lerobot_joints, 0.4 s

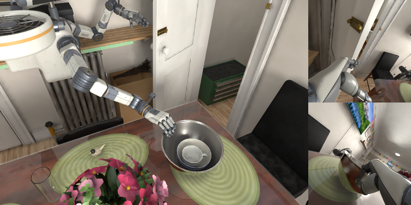R joints 19 91 -59 90 -7 -60 130, 376 -655 100, 29 -57 -77, 35 -69 64, 0, tips 17 43 120, 21 57 123, 5 54 124, -12 55 120, -27 66 109. L joints 55 24 -20 111 53 -84 78, 511 27 350, 12 -83 -54, -98 -17 4, 96, tips 15 12 123, 21 -106 124, 4 -106 125, -13 -107 122, -28 -104 102. Torso joints 620. Camera 34 -1181 807, 33 69 -65, 90 -43 0
{"right_j1.pos": 18.6, "right_j2.pos": 91.0, "right_j3.pos": -59.4, "right_j4.pos": 90.0, "right_j5.pos": -6.7, "right_j6.pos": -60.2, "right_j7.pos": 129.5, "right_grip.pos": 0, "right_thumb_x.pos": 17.5, "right_thumb_y.pos": 43.1, "right_thumb_z.pos": 119.8, "right_index_x.pos": 21.5, "right_index_y.pos": 56.6, "right_index_z.pos": 122.6, "right_middle_x.pos": 4.7, "right_middle_y.pos": 54.2, "right_middle_z.pos": 123.6, "right_ring_x.pos": -12.1, "right_ring_y.pos": 54.9, "right_ring_z.pos": 120.1, "right_little_x.pos": -27.2, "right_little_y.pos": 65.9, "right_little_z.pos": 108.6, "left_j1.pos": 55.4, "left_j2.pos": 23.7, "left_j3.pos": -20.1, "left_j4.pos": 110.7, "left_j5.pos": 52.6, "left_j6.pos": -84.5, "left_j7.pos": 77.9, "left_grip.pos": 100, "left_thumb_x.pos": 15.0, "left_thumb_y.pos": 12.0, "left_thumb_z.pos": 123.1, "left_index_x.pos": 21.1, "left_index_y.pos": -105.6, "left_index_z.pos": 124.2, "left_middle_x.pos": 4.0, "left_middle_y.pos": -106.2, "left_middle_z.pos": 125.3, "left_ring_x.pos": -12.6, "left_ring_y.pos": -106.9, "left_ring_z.pos": 121.5, "left_little_x.pos": -28.1, "left_little_y.pos": -104.4, "left_little_z.pos": 102.2, "t1.pos": 620.5}

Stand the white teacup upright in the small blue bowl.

{"right_j1.pos": 19.6, "right_j2.pos": 89.1, "right_j3.pos": -58.3, "right_j4.pos": 84.8, "right_j5.pos": -7.0, "right_j6.pos": -56.8, "right_j7.pos": 127.8, "right_grip.pos": 0, "right_thumb_x.pos": 18.8, "right_thumb_y.pos": 70.3, "right_thumb_z.pos": 104.4, "right_index_x.pos": 20.4, "right_index_y.pos": 39.7, "right_index_z.pos": 115.6, "right_middle_x.pos": 4.9, "right_middle_y.pos": 41.5, "right_middle_z.pos": 117.7, "right_ring_x.pos": -12.1, "right_ring_y.pos": 52.2, "right_ring_z.pos": 119.4, "right_little_x.pos": -26.7, "right_little_y.pos": 60.5, "right_little_z.pos": 108.5, "left_j1.pos": 55.4, "left_j2.pos": 23.7, "left_j3.pos": -20.1, "left_j4.pos": 110.7, "left_j5.pos": 52.6, "left_j6.pos": -84.5, "left_j7.pos": 77.9, "left_grip.pos": 100, "left_thumb_x.pos": 15.0, "left_thumb_y.pos": 12.0, "left_thumb_z.pos": 123.1, "left_index_x.pos": 21.1, "left_index_y.pos": -105.6, "left_index_z.pos": 124.2, "left_middle_x.pos": 4.0, "left_middle_y.pos": -106.2, "left_middle_z.pos": 125.3, "left_ring_x.pos": -12.6, "left_ring_y.pos": -106.9, "left_ring_z.pos": 121.5, "left_little_x.pos": -28.2, "left_little_y.pos": -104.4, "left_little_z.pos": 102.2, "t1.pos": 620.5}
